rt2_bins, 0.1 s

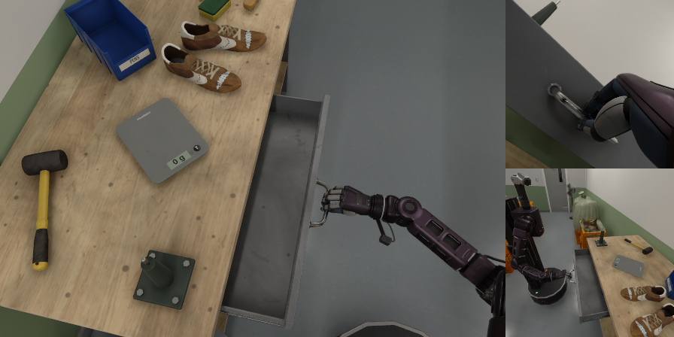R 405 -358 53, 78 11 -62, 61 10 79, 0, tips 13 29 104, 18 41 104, 3 41 103, -11 43 102, -24 43 92. Camera 408 64 1027, 20 -42 -88, -94 -35 -4

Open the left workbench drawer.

0 112 126 128 127 134 127 255 128 128 128 128 129 129 128 128 129 128 128 128 129 127 128
